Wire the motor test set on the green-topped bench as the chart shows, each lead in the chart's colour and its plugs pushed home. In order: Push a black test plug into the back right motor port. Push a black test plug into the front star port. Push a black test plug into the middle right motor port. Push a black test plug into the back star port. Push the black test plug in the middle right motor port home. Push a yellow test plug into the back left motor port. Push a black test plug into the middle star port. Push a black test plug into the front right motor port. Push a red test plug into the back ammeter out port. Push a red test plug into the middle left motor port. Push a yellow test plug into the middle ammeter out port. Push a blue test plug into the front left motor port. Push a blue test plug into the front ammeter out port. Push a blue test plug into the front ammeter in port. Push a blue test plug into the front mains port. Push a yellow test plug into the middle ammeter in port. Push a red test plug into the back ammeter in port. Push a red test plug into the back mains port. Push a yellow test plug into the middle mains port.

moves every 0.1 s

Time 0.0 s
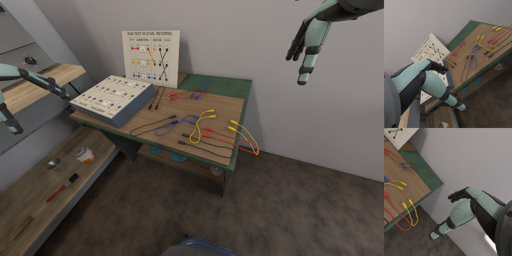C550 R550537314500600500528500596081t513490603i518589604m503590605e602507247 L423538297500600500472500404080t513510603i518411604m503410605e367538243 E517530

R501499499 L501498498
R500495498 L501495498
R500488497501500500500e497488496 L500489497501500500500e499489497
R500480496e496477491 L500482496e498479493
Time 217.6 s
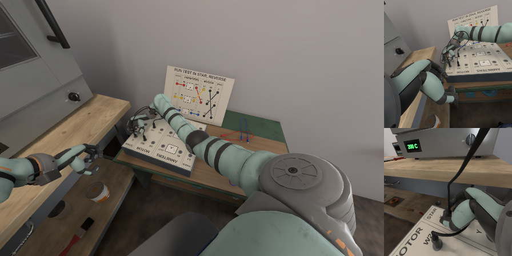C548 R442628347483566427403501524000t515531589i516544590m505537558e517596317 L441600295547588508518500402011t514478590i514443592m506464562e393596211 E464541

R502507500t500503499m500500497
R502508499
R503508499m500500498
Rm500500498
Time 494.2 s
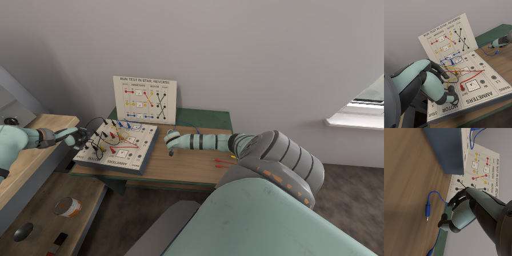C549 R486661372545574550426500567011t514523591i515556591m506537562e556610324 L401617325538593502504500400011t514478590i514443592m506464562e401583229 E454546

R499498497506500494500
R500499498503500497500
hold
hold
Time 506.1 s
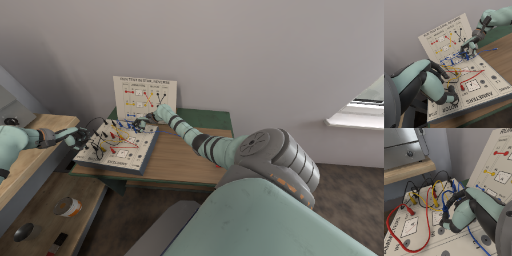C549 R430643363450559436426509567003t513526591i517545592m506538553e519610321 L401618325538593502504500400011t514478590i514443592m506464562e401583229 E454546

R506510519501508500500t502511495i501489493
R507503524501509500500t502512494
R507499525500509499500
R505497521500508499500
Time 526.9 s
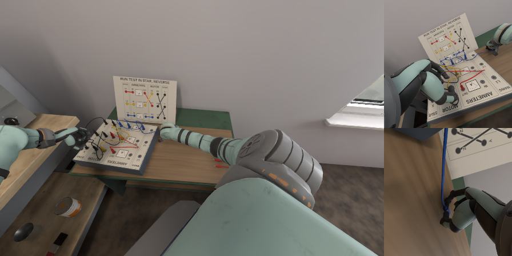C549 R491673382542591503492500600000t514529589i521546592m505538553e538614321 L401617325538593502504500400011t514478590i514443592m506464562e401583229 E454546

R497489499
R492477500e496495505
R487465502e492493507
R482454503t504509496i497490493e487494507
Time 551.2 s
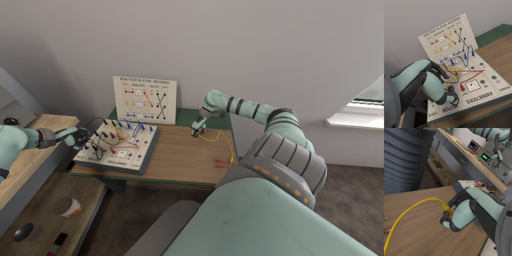C549 R514635352513596476410501456001t514529589i515548591m506538553e585581331 L401617325537593502504500400011t514478590i514443592m506464562e400583229 E454546

R450498503486523496500
R451499502486523497500
R452500501487523498500
R452500499486524499500
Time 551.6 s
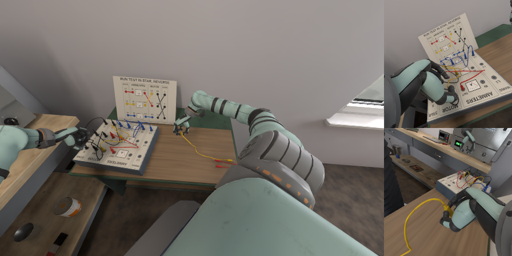C549 R492635353506588453401501489001t514529589i515548591m506538553e571587336 L401617325537593501504500400011t514478590i514443592m506464562e401583229 E454546

R452500497486524500500
R452500496486523502500
R453500497486524504500
R453501496486524504500
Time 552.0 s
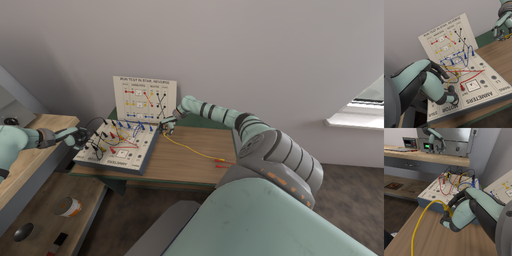C549 R470636351485575435403501524001t514530589i515548591m506538553e561594336 L401617325538593502504500400011t514478590i514443592m506464562e401583229 E454546

R453501496487524505500
R453501496488524507500
R453502495488524508500
R455503495488523509500
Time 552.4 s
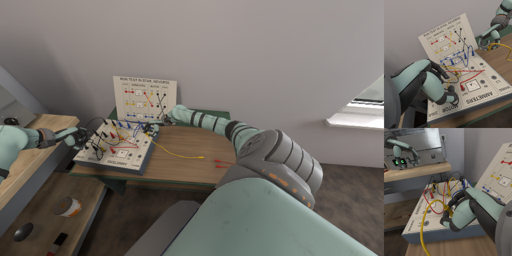C549 R451636350459561432414501552001t514530589i515548591m506538553e552602332 L401617325538593501504500400011t514478590i514443592m506464562e401583229 E454546

R462507497490523510500
R470512501491522510500
R480518505493518509500
R488520508495514507500
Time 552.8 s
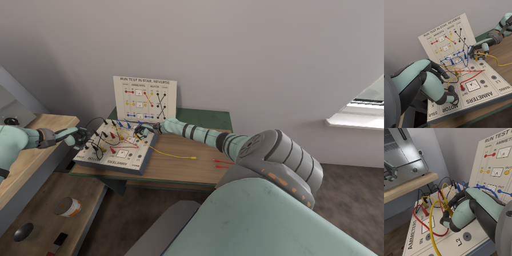C549 R434642351429541442437500578001t514530589i515548591m506538553e543612324 L401617325538593502504500400011t514478590i514443592m506464562e401583229 E454546

R490513509497509504500
R491506508
R495501504
R499499501
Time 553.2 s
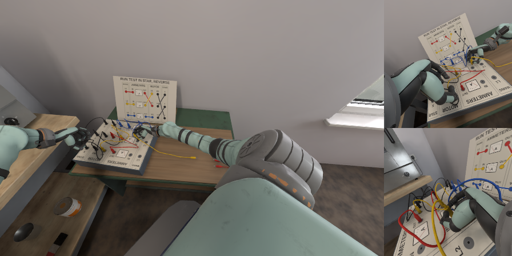C549 R430646355424537447443500582001t514530589i515548591m506538553e537615320 L401617325538593502504500400011t514478590i514443592m506464562e401583229 E454546

Rt501507497i501493497
Rt501504499i501495499
Ri501496499
Ri501495498
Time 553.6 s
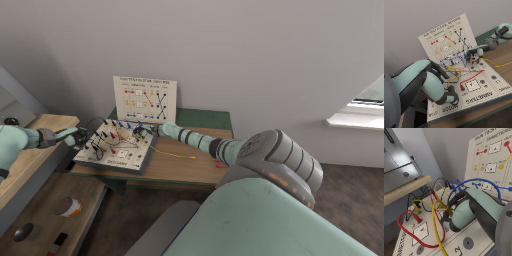C549 R430646355424537447443500582001t514529590i515548592m506538553e537615320 L401617325538593502504500400011t514478590i514443592m506464562e401583229 E454546

R500499500
hold
hold
R501499498496500504500
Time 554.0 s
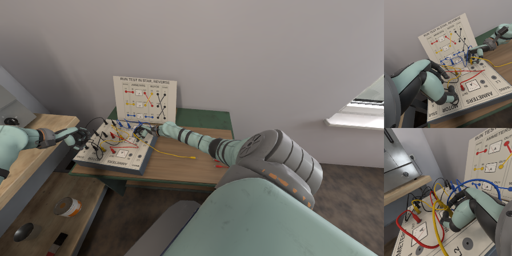C549 R430646356424537447443500582002t514529590i515548592m506538553e537615320 L401617325538593502504500400011t514478590i514443592m506464562e401583229 E454546

R501500498492500507500
R500501497492500507500
R500501497493500505500
R501500498496500503500
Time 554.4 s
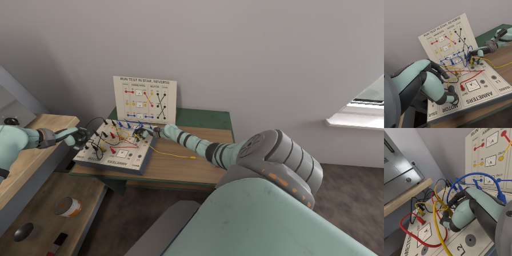C549 R430647355421524444443504582002t514529590i515548592m506538553e533617316 L401617325538593502504500400011t514478590i514443592m506464562e401583229 E454546

hold
hold
hold
R500500499499500498500
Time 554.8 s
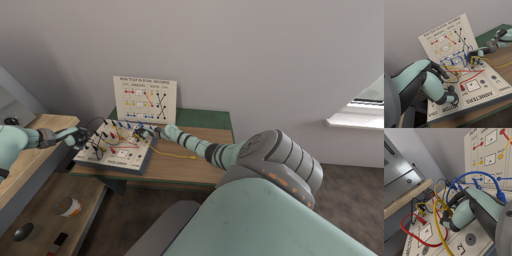C549 R430647355421522443443505582002t514529590i515548592m506538553e533618316 L401617325538593502504500400011t514478590i514443592m506464562e401583229 E454546

R500501499498500497500
R500502498
R500503498
R500503499
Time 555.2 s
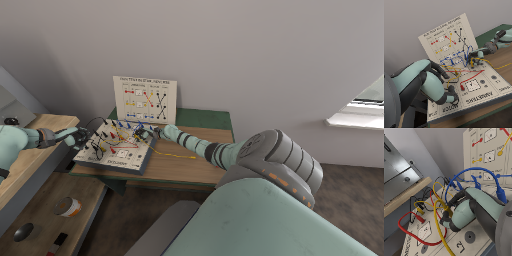C549 R430649355421523443443508582002t514529590i515548592m506538553e532617316 L401617325538593502504500400011t514478590i514443592m506464562e401583229 E454546

R500502499
R500501499
hold
Rt501506498i501494497
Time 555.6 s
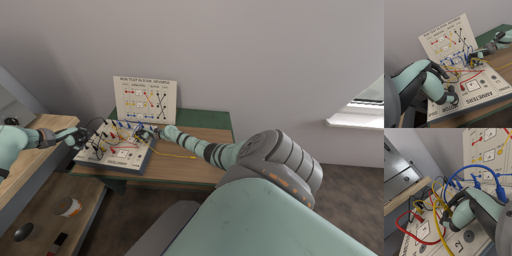C549 R430650355421523443443508582002t515529590i515548592m506538553e531617316 L401617325538593502504500400011t514478590i514443592m506464562e401583230 E454546

Rt501507497i501493496
Rt501509496i502491495
R501501498t502514492i503486491m500499501
R501503498t502518489i503483488
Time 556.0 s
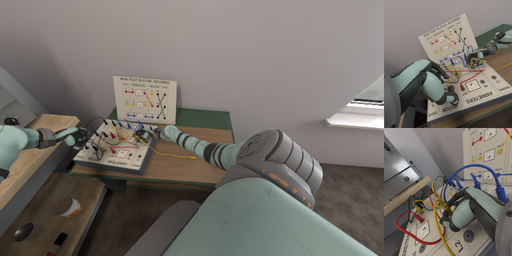C549 R430650355421523443443508582001t515529590i516548592m506538553e531617316 L401617325538593502504500400011t514478590i514443592m506464562e401583230 E454546

R501503498
R501504498
R501503499t503517491i503484489m500501499
R501503500t503515492
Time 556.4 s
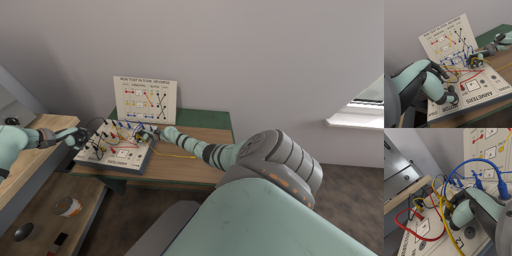C549 R430652354421523442442508581000t515534587i517543590m506537553e530618315 L401617325538593502504500400011t514478590i514443592m506464562e401583230 E454546

R503502502t502514492i502487491
Rt502515492i503486491
hold
Rt502516490i503485489
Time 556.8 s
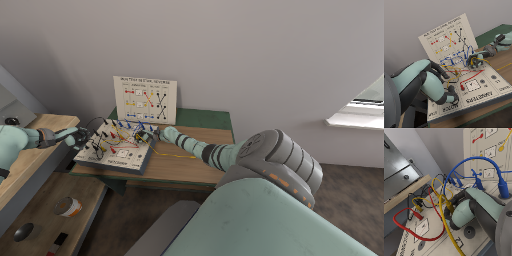C549 R429652354421523443443507582000t515535589i516542591m506538553e530618315 L401617325538593502504500400011t514478590i514443592m506464562e401583230 E454546

hold
R502499501t502511493i502491492m500499502
Rt501500499i500502498m500499505
R501499500t500491501i499511500m500498507
Ri498511501m500499505
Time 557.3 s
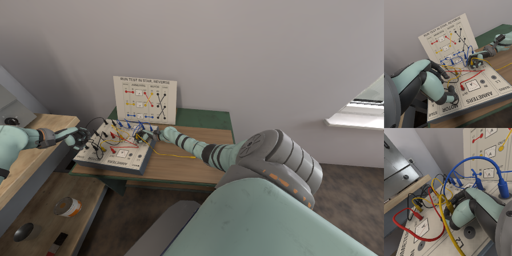C549 R429652354421523443443508582000t515534589i516544591m506537555e530618315 L401617325538593502504500400011t514478590i514443592m506464562e401583230 E454546

Rt499491502i498509501m499500504
R500497499t499496501m499501504
R501494499i500501500
R502491500m500500502
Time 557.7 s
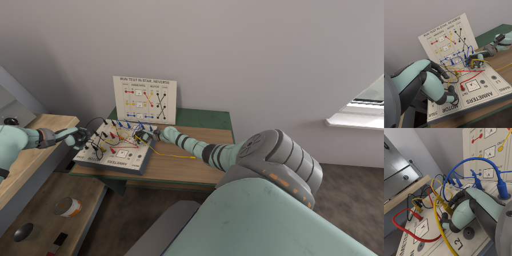C549 R430652354421523443443508582008t514525591i515555592m505537562e530618315 L401617325538593502504500400011t514478590i514443592m506464562e401583229 E454546

R502489501
R503488502
R503490501
R501493500
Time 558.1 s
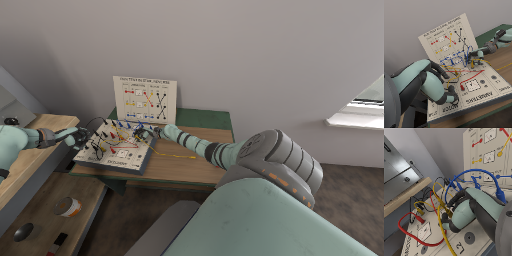C549 R430648355421523443443508582008t514525591i515554592m505536562e533617316 L401617325538593502504500400011t514478590i514443592m506464562e401583229 E454546

hold
R501497499
hold
hold
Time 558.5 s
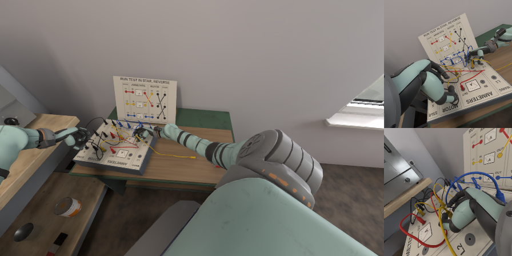C549 R431647355421523443443508582008t514525591i515554592m505536562e533617317 L401617325538593502504500400011t514478590i514443592m506464562e401583229 E454546

R501499498t500503500i500497500
R501500498t500505500i500495500
hold
R500499498i501495500
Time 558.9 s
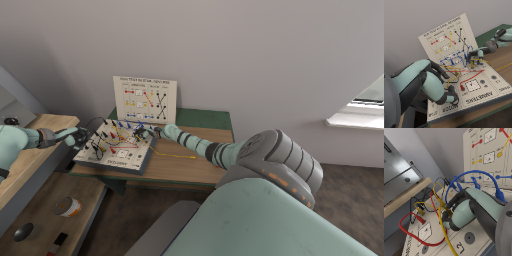C549 R431648355421523443443508582002t514529591i515550592m505536562e533617316 L401617325538593502504500400011t514478590i514443592m506464562e401583229 E454546

hold
R501499499t500502500i500498500
R501501499t500501498i500497498
R500502499t501505496i501493496m500500498
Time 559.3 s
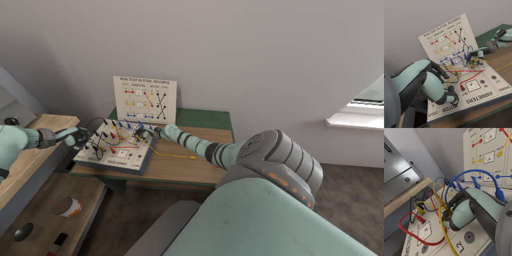C549 R431648355421523443443508582000t515530591i515548592m505536562e533617316 L401617325538593502504500400011t514478590i514443592m506464562e401583229 E454546

R499503499m500500497
R499504498t500506497
R500506498m500500497
R500507498t500507497i501494497
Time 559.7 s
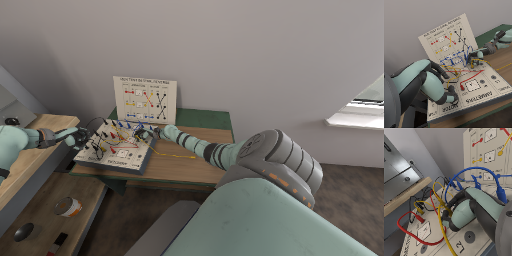C549 R430649355421523443443507582000t516530589i516546590m505536558e531617316 L401617325538593502504500400011t514478590i514443592m506464562e400583230 E454546

R499507498m500500497
Rt499509496i502493496
R500506499t497508496m500500497
Ri501493496
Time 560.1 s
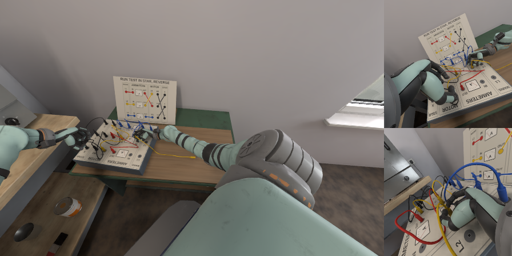C549 R429650355421523443443507582000t518530589i518546590m505537556e530617316 L401617325538593502504500400011t514478590i514443592m506464562e400583230 E454546

hold
Rt497507497m500501498
hold
hold
R500499500
